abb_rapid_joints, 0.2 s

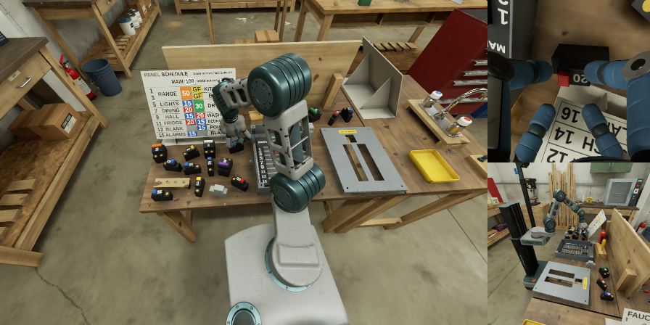R joints 10 -41 19 115 17 38 -38, 589 92 98, 22 -14 -97, 54 84 0, 51, tips 0 -35 157, 34 0 157, 0 34 157, -35 0 157. Torso joints 575. Base. Head -9 55. Camera 10 152 736, 56 -9 -82, -16 -99 0
MoveAbsJ [10.2,-41.0,19.0,115.3,17.1,37.6,-38.0], vmax, fine, tool0;
g_MoveTo 51.0;
Set_thumb [0.0,-35.5,157.3];
Set_index [34.5,0.0,156.8];
Set_middle [0.0,34.5,156.8];
Set_ring [-34.5,0.0,156.8];
Set_torso [575.0];
Set_base [0.0,0.0,0.0];
Set_head [-9.1,55.4];

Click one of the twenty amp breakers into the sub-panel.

MoveAbsJ [10.3,-41.0,22.6,116.7,16.1,32.9,-36.4], vmax, fine, tool0;
g_MoveTo 53.9;
Set_thumb [0.0,-36.4,157.5];
Set_index [36.6,0.0,157.3];
Set_middle [0.0,36.6,157.3];
Set_ring [-36.6,0.0,157.3];
